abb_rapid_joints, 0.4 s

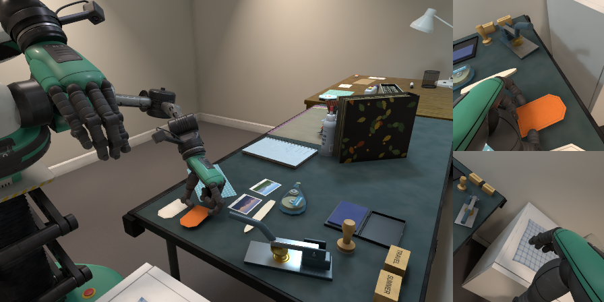R joints 130 16 -75 84 72 -98 64, 596 24 277, 0 0 -100, 100 0 0, 96, tips 15 -12 123, 21 106 124, 4 106 125, -13 107 122, -28 104 102. L joints 54 73 -37 117 64 -56 51, 573 249 6, 1 -35 -94, -100 -7 2, 26, tips 17 -18 107, 16 -76 108, 6 -44 64, -10 -41 58, -21 -40 52. Torso joints 90. Camera 1002 -188 429, -57 72 -40, 80 60 -3
T_ROB_R: MoveAbsJ [130.0,15.7,-75.0,83.5,71.9,-97.7,64.3], vmax, fine, tool0;
T_ROB_R: g_MoveTo 96.0;
T_ROB_R: Set_thumb [14.9,-12.0,123.1];
T_ROB_R: Set_index [21.1,105.6,124.2];
T_ROB_R: Set_middle [3.9,106.3,125.3];
T_ROB_R: Set_ring [-12.6,106.7,121.6];
T_ROB_R: Set_little [-28.2,104.3,102.2];
T_ROB_L: MoveAbsJ [53.8,72.7,-36.8,117.2,63.8,-55.6,51.1], vmax, fine, tool0;
T_ROB_L: g_MoveTo 26.2;
T_ROB_L: Set_thumb [17.0,-18.5,107.1];
T_ROB_L: Set_index [16.3,-75.7,107.6];
T_ROB_L: Set_middle [6.4,-43.8,64.5];
T_ROB_L: Set_ring [-10.1,-40.9,57.6];
T_ROB_L: Set_little [-21.3,-40.2,52.2];
Set_torso [89.5];

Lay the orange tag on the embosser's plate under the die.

T_ROB_L: MoveAbsJ [60.8,64.9,-37.0,113.5,58.1,-65.6,57.4], vmax, fine, tool0;
T_ROB_L: g_MoveTo 11.6;
T_ROB_L: Set_thumb [16.6,-28.4,104.1];
T_ROB_L: Set_index [17.7,-65.6,104.4];
T_ROB_L: Set_middle [6.4,-44.3,63.1];
T_ROB_L: Set_ring [-10.0,-41.8,55.8];
T_ROB_L: Set_little [-21.3,-41.2,51.4];
